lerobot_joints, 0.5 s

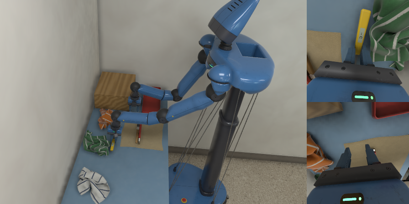R joints -7 21 88 0 -108 -83, 553 -158 927, 0 0 -100, -100 0 0, 45. L joints -10 42 40 -1 -77 -80, 671 112 864, 9 0 -100, 100 0 9, 20. Torso joints 747. Base. Camera 471 1508 2245, -3 -81 -59, -100 -3 9
{"right_j1.pos": -6.9, "right_j2.pos": 20.8, "right_j3.pos": 87.8, "right_j4.pos": 0.0, "right_j5.pos": -108.5, "right_j6.pos": -83.0, "right_grip.pos": 48, "left_j1.pos": -10.3, "left_j2.pos": 42.3, "left_j3.pos": 39.9, "left_j4.pos": -0.9, "left_j5.pos": -77.2, "left_j6.pos": -79.6, "left_grip.pos": 21, "t1.pos": 747.0, "forward.pos": 0.0, "left.pos": 0.0, "turn_left.pos": 0.0}

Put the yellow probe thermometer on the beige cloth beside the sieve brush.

{"right_j1.pos": -6.9, "right_j2.pos": 20.7, "right_j3.pos": 87.9, "right_j4.pos": 0.0, "right_j5.pos": -108.5, "right_j6.pos": -83.1, "right_grip.pos": 48, "left_j1.pos": -13.1, "left_j2.pos": 33.4, "left_j3.pos": 60.8, "left_j4.pos": -0.6, "left_j5.pos": -90.4, "left_j6.pos": -76.9, "left_grip.pos": 14, "t1.pos": 747.0, "forward.pos": 0.0, "left.pos": 0.1, "turn_left.pos": 0.0}
